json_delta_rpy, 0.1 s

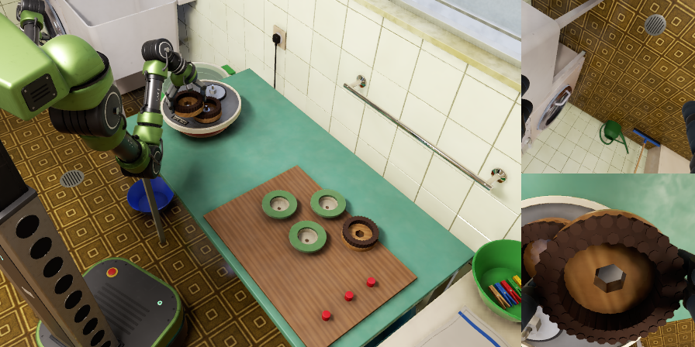R 558 -67 992, 0 0 -100, -85 52 0, 100, tips 0 -58 146, 12 60 147, -12 59 147. L 532 686 953, 33 34 -88, -94 6 -33, 126, tips 0 75 145, 12 -74 147, -12 -74 147. Base. Camera -372 -949 1981, 58 36 -73, 53 -85 0

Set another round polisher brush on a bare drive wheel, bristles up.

{"right": {"position": {"x": 14.5, "y": 18.6, "z": 0.5}, "rotation": {"roll": 0.0, "pitch": 0.0, "yaw": 2.6}, "grip": 0.68}}
